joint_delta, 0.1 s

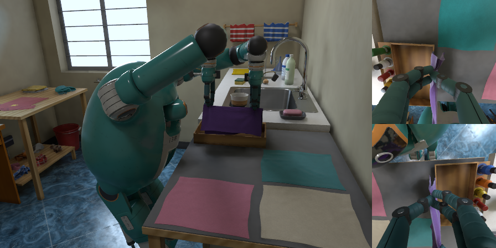R joints 136 24 -76 105 120 -81 16, 252 117 189, -1 0 -100, -5 100 0, 0, tips 0 -7 143, 12 5 145, -12 0 146. L joints 104 59 -60 108 -76 102 -13, 434 132 178, 0 1 -100, 5 -100 -1, 0, tips 0 1 143, 12 -9 145, -12 -11 145. Torso joints 451. Base. Camera 516 -1000 524, -29 89 -35, 95 30 -4

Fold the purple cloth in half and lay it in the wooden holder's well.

R491526501529498499501501t500513493i500491496m500488493 L512474489483495495509500t500487493i500511495m500511495 B500500500
